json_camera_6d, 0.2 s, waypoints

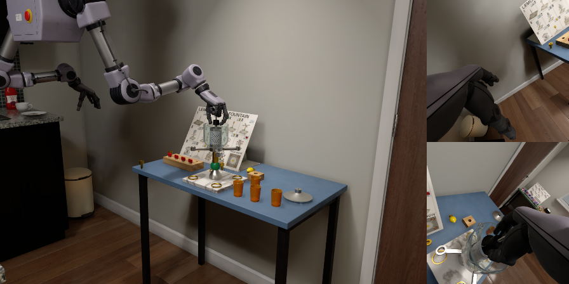R 12 -88 1548, -2 97 23, 94 10 -32, 35, tips 15 21 125, 23 71 126, 5 71 125, -11 41 62, -27 39 56. L -672 -185 1931, -1 97 24, -65 17 -74, 96, tips 15 12 123, 26 -105 124, 5 -106 125, -16 -106 122, -40 -102 103. Base. Camera 562, 1 -97 -24
{"right": {"position": [0.012, -0.088, 1.548], "rotation": [0.339, -0.211, 0.917, 0.940, 0.100, -0.325], "gripper": 0.035, "thumb": [0.015, 0.021, 0.125], "index": [0.023, 0.071, 0.126], "middle": [0.005, 0.071, 0.125], "ring": [-0.011, 0.041, 0.062], "little": [-0.027, 0.039, 0.056]}, "left": {"position": [-0.672, -0.185, 1.931], "rotation": [0.758, 0.166, -0.631, -0.652, 0.173, -0.738], "gripper": 0.096, "thumb": [0.015, 0.012, 0.123], "index": [0.026, -0.105, 0.124], "middle": [0.005, -0.106, 0.125], "ring": [-0.016, -0.106, 0.122], "little": [-0.040, -0.102, 0.103]}, "base": [0.000, 0.000, 0.000]}

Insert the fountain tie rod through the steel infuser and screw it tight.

{"right": {"position": [0.013, -0.089, 1.548], "rotation": [-0.145, -0.237, 0.961, 0.989, -0.015, 0.146], "gripper": 0.034, "thumb": [0.015, 0.022, 0.125], "index": [0.023, 0.072, 0.126], "middle": [0.005, 0.071, 0.125], "ring": [-0.012, 0.041, 0.065], "little": [-0.027, 0.038, 0.059]}, "left": {"position": [-0.672, -0.185, 1.931], "rotation": [0.758, 0.167, -0.630, -0.652, 0.174, -0.738], "gripper": 0.096, "thumb": [0.015, 0.012, 0.123], "index": [0.026, -0.105, 0.124], "middle": [0.005, -0.106, 0.125], "ring": [-0.016, -0.106, 0.122], "little": [-0.040, -0.102, 0.103]}, "base": [0.000, 0.000, 0.000]}
